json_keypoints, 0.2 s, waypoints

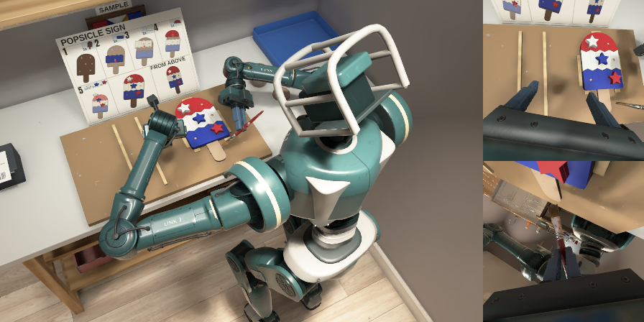R 348 32 120, -84 44 -32, -14 -75 -65, 11. L 428 255 148, 46 -20 -87, -41 -91 -1, 93. Base. Camera -318 565 1158, 44 -36 -82, -59 -81 4
{"right": {"points": [448.6, -20.8, 158.9, 350.1, 43.2, 130.0, 345.7, 20.1, 110.1]}, "left": {"points": [373.1, 278.5, 252.2, 405.3, 202.9, 148.0, 451.2, 306.3, 148.6]}, "base": [0.0, 0.0, 0.000]}

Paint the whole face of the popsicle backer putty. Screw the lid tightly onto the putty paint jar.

{"right": {"points": [452.5, -36.1, 166.6, 352.9, 23.6, 134.5, 350.1, 8.6, 121.6]}, "left": {"points": [373.1, 278.6, 252.1, 405.4, 203.0, 147.9, 451.2, 306.4, 148.5]}, "base": [0.0, 0.1, 0.000]}
